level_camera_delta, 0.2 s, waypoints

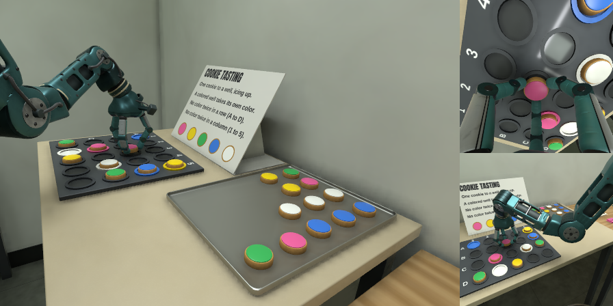R -281 261 760, 0 100 0, -83 0 -55, 40, tips 0 -28 152, 24 14 152, -25 14 151. Base. Camera 296, 2 33 94, 100 -5 0

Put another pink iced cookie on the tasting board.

R501502499500500500486t500506498i491495497m508495497 B500500500
